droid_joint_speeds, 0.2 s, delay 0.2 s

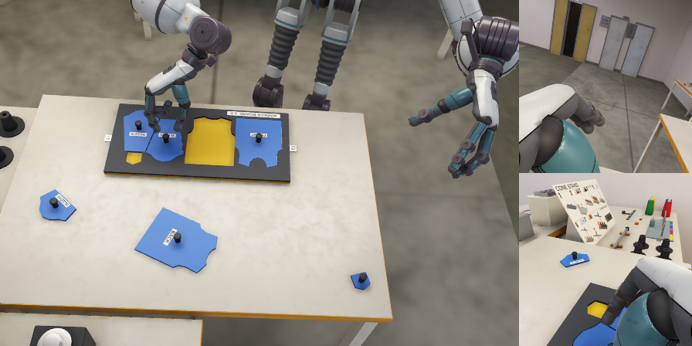R joints 76 45 -85 116 17 -94 144, 688 -160 88, 44 23 -87, 47 -88 1, 16, tips 21 32 153, 23 84 155, 9 54 93. L joints 20 39 22 125 39 -72 66, 649 456 317, 57 -48 -67, -71 -70 -10, 119, tips 21 13 152, 30 -130 154, 6 -130 154. Torso joints 523. Camera 1408 330 1089, -56 -18 -81, -39 92 7

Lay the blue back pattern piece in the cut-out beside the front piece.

[0.08, -0.50, 0.07, -0.64, 0.02, -0.05, 0.02, 0.86, 0.000, 0.000, 0.000, 0.000, 0.000, 0.000, 0.000, 0.000, 0.000, -0.01, 0.00, 0.00, -0.01, 0.00, 0.01, 0.00, 0.00, 0.000, 0.000, 0.000, 0.000, 0.000, 0.000, 0.000, 0.000, 0.000, 0.002]
